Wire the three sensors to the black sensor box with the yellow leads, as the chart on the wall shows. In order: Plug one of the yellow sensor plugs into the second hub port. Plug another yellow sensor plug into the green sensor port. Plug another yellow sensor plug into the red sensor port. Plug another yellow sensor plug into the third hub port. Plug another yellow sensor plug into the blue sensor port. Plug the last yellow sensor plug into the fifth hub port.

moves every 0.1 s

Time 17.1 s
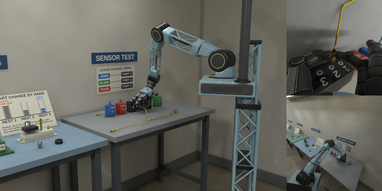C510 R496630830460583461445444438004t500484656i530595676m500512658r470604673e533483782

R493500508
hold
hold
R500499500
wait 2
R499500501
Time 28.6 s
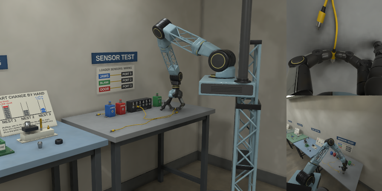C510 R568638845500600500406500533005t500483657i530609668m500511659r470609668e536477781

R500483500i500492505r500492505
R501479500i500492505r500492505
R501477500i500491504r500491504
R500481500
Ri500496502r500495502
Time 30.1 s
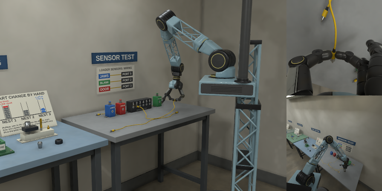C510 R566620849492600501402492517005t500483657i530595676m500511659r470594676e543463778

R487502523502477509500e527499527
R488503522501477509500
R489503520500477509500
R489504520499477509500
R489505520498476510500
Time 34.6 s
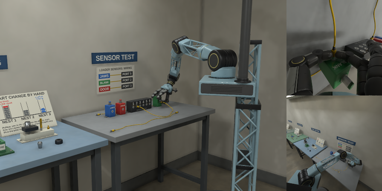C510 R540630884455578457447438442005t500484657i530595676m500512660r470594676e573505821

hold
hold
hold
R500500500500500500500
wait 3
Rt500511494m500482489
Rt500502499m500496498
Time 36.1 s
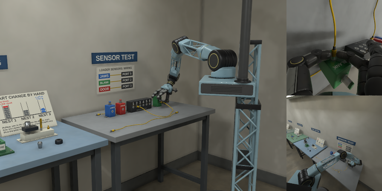C510 R540630884455578457447438442012t500480657i530595676m500516660r470595676e574506821

Rt500492500i500517491m500511500r500520489
Rt500496501i500516490m500507500r500520488
Ri500515489m500503500r500515489
Ri500513490r500511491
R502498500501500500500i500510492r500508494
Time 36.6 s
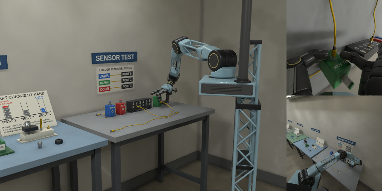C510 R540630884455578457447438442026t500474658i530621660m500524660r470621659e574506821

R506492500502500499500
R509487500505502498500
R511485499509505496500i500501499
R512486496513508494500
R513486492517510492500
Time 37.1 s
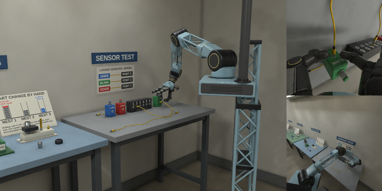C510 R546625884457586473439450438026t500474658i530624657m500524660r470624657e571492816

R514486488519511491500m500499500
R514487485520513491500
R513490481520514492500
R511494478519516494500e498452468
R510496476517516495500e507459475
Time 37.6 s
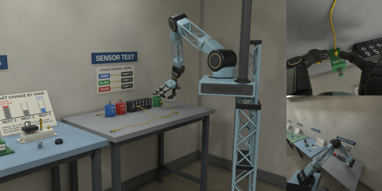C510 R552620876466593513420479444025t500474658i530624657m500523660r470624657e565465799

R508498479512513497500e514469485
R505500483508510499500e516479493
R503501487506508500500e512487496
R503500487505508500500e505490494
R503500486505508500500e498493492
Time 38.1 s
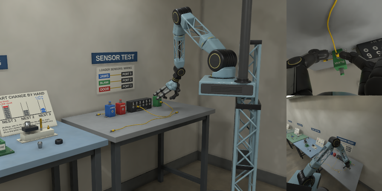C510 R555619868472591531411487457025t500474658i530624657m500523660r470624657e571454794

R504501482504511501500e487495488
R507502478503514503500e475499483
R507501475503516504500e469501479
R509501472501518506500e475500480
R510501467498521507500
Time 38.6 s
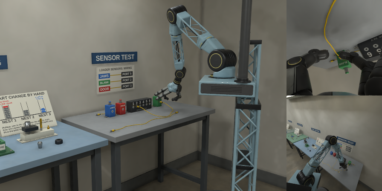C510 R558620858475588541404483478025t500474658i530624657m500523660r470624657e561453786

R512501465494522508500
R510501464491522508500
R510501465488521506500
R510501467485520504500
R509501470484517502500
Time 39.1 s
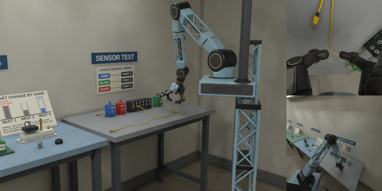C510 R564621838480592533407472523025t500474658i530624657m500523660r470624657e567446783

R508502474484515500500
R507504477485513498500
R506508478484513496500
R506511479483513494500
R505516484484512493500
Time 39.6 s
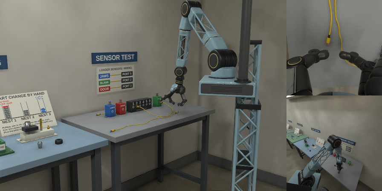C510 R568625826492599512415487551025t500474658i530624657m500523660r470624657e586443792

R503521488487510493500
R500523493491508494500
R500520497494505496500
R500512499
hold
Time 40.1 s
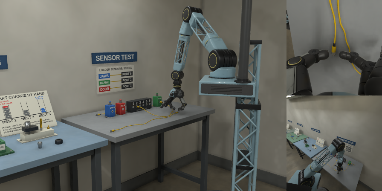C510 R568634823500600500420500560025t500474658i530624657m500523660r470624657e590452802

R501500500500500500500
hold
R500500500
R499502499500501500500
R498503498
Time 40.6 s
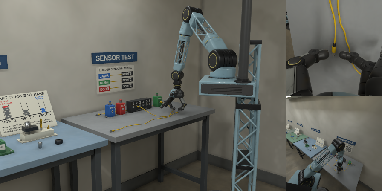C510 R568634823500600500420500561025t500474658i530624657m500523660r470624657e590452802

R498505497500502500500
R498505497500502500500
R499506497500502500500
R499505499
R500506500
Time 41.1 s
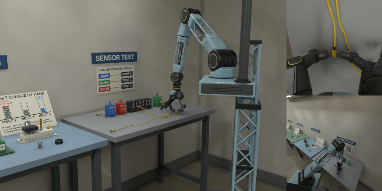C510 R567637822500600500422500563025t500474658i530624657m500523660r470624657e587454802

R500506500
R500506500
R500506500
R500506500
R499506500
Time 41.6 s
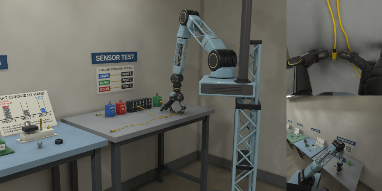C510 R568640822500600500422500563025t500475658i530624657m500523660r470624657e585457804

R499505500
R500500500
R500499500m500501500
Rt500499500
hold
hold
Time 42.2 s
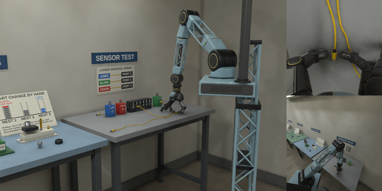C510 R568640822500600500422500563026t500474658i530624657m500524660r470624657e585457804

hold
R499500500t500502500m500498500
Rt500505500m500495500
Rt500505500
Rt500504500m500495500
Rt500503500m500495500
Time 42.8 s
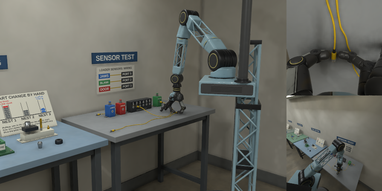C510 R567640822500600500422500563016t500479658i530624657m500518660r470624657e585457804

Rt500503500m500495500
Rt500503500m500495500
Rt500504500m500495500
Rt500501500m500501500
Rt500506496i500497503m500489494r500498501
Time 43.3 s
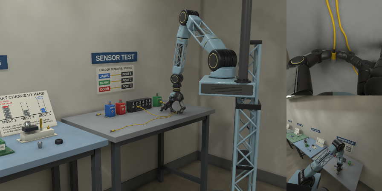C510 R567640822500600500422500563009t500482658i530624657m500514660r470624657e585457803

Rt500512492i500493506m500479486r500495504
Rt500517489i500493506m500472481r500493506
R500499500i500492506m500475482r500492506
R500497500t500518489i500492506m500474482r500492506
R501496499i500492506r500492506
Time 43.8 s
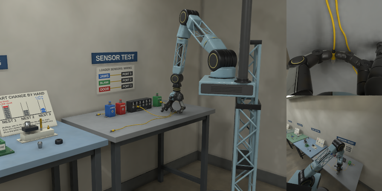C510 R567639822500600500422500563005t500483657i530615665m500511658r470615665e585457803

R501493499i500492505r500492505
R500490500i500492505m500473482r500492505
R500485500i500492505r500492505
R500482500i500492505r500492505
R500478500i500492505r500492505
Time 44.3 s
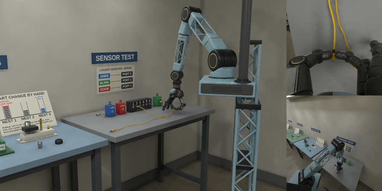C510 R567632822500600500422500563004t500483657i530602673m500511659r470602673e588452801

R500478500499500500500
R500485500
hold
R500500500
hold
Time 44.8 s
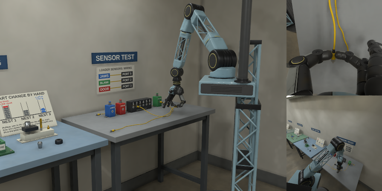C510 R567627822500600499422501563004t500483657i530598676m500511659r470598676e593447799

hold
Ri500510494r500510494
Ri500516490r500516490
Ri500517489r500517489
Ri500516488r500516488
